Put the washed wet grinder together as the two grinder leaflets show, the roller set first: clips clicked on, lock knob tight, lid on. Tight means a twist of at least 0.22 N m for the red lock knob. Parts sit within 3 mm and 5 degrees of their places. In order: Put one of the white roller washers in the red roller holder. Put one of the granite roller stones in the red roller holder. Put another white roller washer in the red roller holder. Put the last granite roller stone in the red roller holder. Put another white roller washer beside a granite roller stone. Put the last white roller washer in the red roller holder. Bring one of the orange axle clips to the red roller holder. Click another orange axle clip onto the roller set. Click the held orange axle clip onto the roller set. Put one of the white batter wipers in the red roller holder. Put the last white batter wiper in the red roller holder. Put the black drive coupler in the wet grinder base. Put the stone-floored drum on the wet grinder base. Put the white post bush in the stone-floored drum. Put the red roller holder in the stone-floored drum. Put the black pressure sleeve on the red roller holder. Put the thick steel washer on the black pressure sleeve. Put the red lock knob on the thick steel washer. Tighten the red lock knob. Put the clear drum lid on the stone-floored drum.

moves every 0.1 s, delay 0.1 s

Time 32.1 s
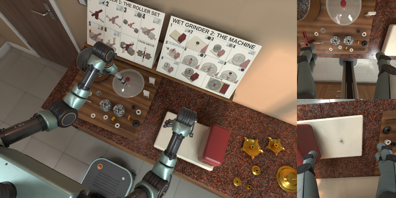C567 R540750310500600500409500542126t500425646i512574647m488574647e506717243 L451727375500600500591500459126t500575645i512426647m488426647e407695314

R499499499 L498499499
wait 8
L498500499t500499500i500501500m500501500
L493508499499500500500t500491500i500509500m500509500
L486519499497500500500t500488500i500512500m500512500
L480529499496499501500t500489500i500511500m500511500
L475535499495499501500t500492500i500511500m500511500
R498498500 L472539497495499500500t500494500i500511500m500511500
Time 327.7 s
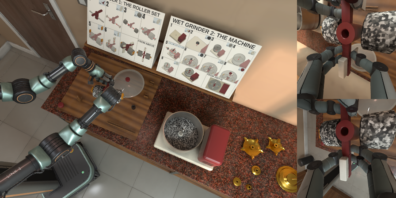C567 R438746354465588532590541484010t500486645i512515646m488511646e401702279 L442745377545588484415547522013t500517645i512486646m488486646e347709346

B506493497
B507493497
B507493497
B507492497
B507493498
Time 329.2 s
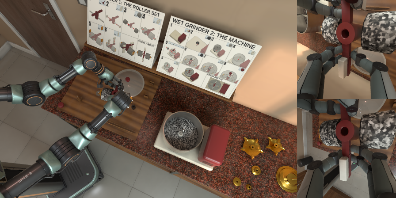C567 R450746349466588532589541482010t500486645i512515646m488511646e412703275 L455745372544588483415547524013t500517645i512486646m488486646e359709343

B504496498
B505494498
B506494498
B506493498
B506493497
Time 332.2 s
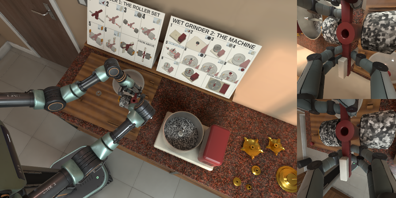C567 R477746338467588534588541478010t500486645i512515646m488511646e435703265 L483745360544588481416547528013t500517645i512486646m488486646e386709336

B504496498
B504496499
B503497499
hold
B500499499
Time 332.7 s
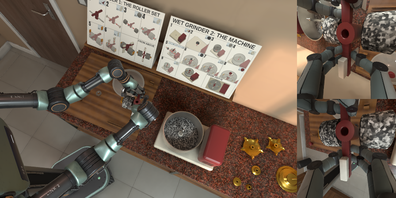C567 R481746337467588534588541478010t500486645i512515646m488511646e439702264 L487745359544588481417547528013t500517645i512486646m488487646e390709335

hold
B502498500
B503497499
B504496499
B505496498
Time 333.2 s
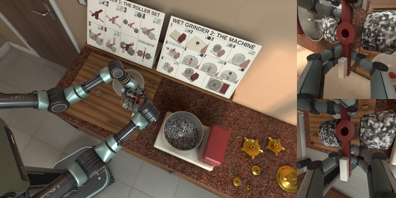C567 R482746336468588534588541477010t500486645i512515646m488511646e440702263 L488745358544588481417547529013t500517645i512486646m488487646e391709335

B506495498
B506493498
B506493498
B507493497
B507493497
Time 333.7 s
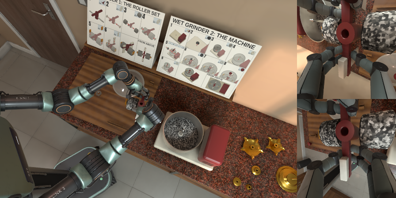C567 R487746334468588534588541477010t500486645i512515646m488511646e444702262 L493745356543588481417547529013t500517645i512486646m488487646e396709333

B507492497
B506493497
B506493498
B506494498
B505495498
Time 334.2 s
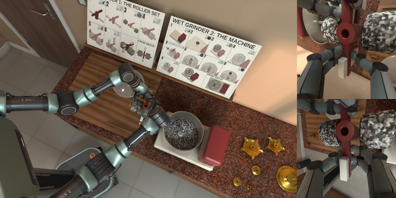C567 R493746331468588535588541476010t500486645i512515646m488511646e450702259 L499745353543588480417547530013t500517645i512486646m488487646e402709331

B504496498
B503497499
B502498499
B501499499
B501499500
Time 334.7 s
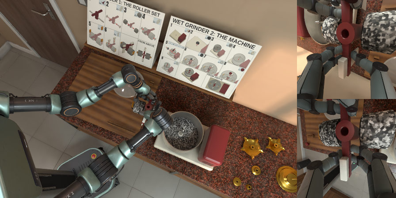C567 R496746329468588535588541475010t500486645i512515646m488511646e452702258 L503745351543588480417547531013t500517645i512486646m488487646e405709330

B501499500
B502498499
B503497499
B504496499
B505495498
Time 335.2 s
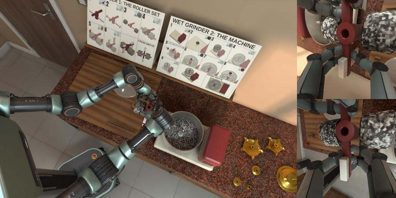C567 R498746329468588535588541475010t500486645i512515646m488511646e454702257 L504745351543588480418547531013t500517645i512486646m488487646e407709330

B506494498
B507493498
B507492497
B508491496
B508490496
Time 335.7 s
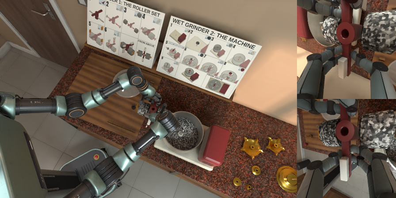C567 R504746326469588535587541474010t500486645i512515646m488511646e458702255 L510745348543588479418547532013t500517645i512486646m488487646e412709328

B509490497
B510490497
B511490496
B511489496
B511488496
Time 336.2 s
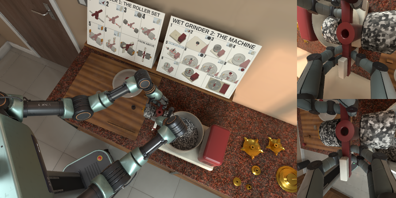C567 R512746322469588536587541473010t500486645i512515646m488511646e466702252 L519745343543588479418547533013t500517645i512486646m488487646e420709325

B511487495
B511487495
B511488496
B512488495
B512488495
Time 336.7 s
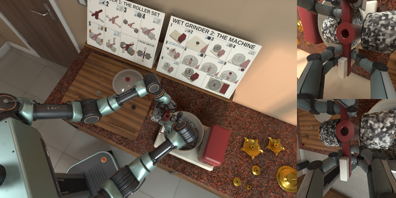C567 R522746316470588536587541472010t500486645i512515646m488511646e474702247 L530745337542588478419547534013t500517645i512486646m488487646e430709321

B512488496
B511488496
B511488496
B511488496
B511489496
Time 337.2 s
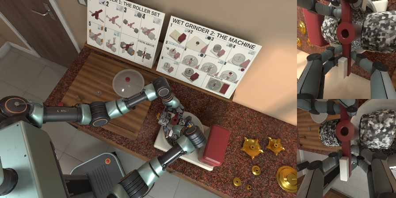C567 R531746311470588537586541470010t500486645i512515646m488511646e483702243 L539745333542588477419547535013t500517645i512486646m488487646e440709318

B510490496
B509490496
B508491496
B507492497
B507493497
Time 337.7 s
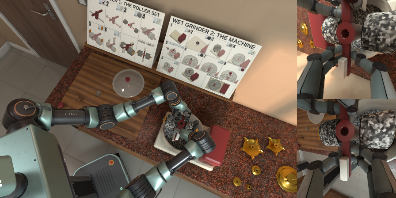C567 R540746306471588537586541469010t500486645i512515646m488511646e491702238 L548745327541588477420547537013t500517645i512486646m488487646e449709314

B507493498
B506494498
B504495498
B503496498
B503497499
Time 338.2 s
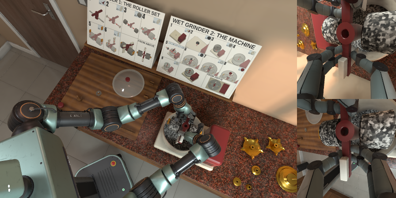C567 R545746303471588537585541468010t500486645i512515646m488511646e495702236 L553746325541588476420547537013t500517645i512486646m488487646e454709312

hold
B501499500
hold
Lt500478490i500516493m500512496
hold
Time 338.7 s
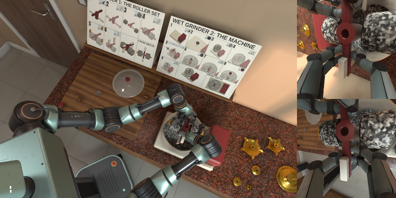C567 R546746303471588537585541468010t500486645i512515646m488511646e496703235 L554745324541588476420547537013t500517645i512486646m488487646e455709311

hold
hold
R497496498
hold
hold
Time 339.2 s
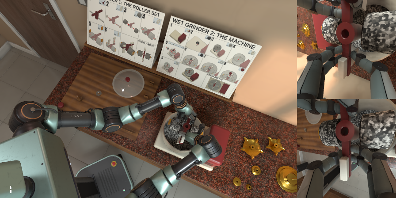C567 R546746303471588538585541468010t500486645i512515646m488511646e496703235 L554745324541588476420547537013t500516645i512486646m488486647e455709312

hold
R498497498 L497497499
R499503500500499499500 L498503501499500499500
R500509501499499498500 L498509503499499498500
R500510502498499498500 L498511503499499498500
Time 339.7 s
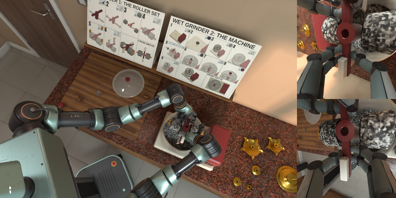C567 R546748303472588537586541468010t500486645i512515646m488511646e496702235 L554747325542588476421548537013t500516645i512486646m488486647e455709312

R500508502499499498500 L499510503499499498500
R499503500 L498504501499500498500
hold
R497495497500500499500 L497495498
L497495498
